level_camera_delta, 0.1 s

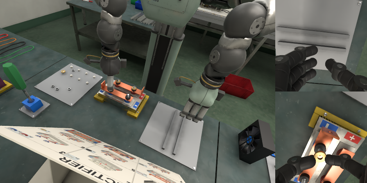R -61 427 436, 1 100 0, -7 0 100, 13, tips 0 -17 129, 23 89 140, 0 13 131, -23 89 140. L 240 398 303, -1 100 1, 40 0 92, 13, tips 0 16 145, 23 -15 146, 0 -15 147, -23 -15 147. Base. Camera 517, 9 72 69, 99 -12 0

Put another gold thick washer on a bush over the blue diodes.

R501504499500500500487t500503499i500505496m500495498r500505496 L500500500500500500501t500501500i500500500m500500500r500500500 B500500500
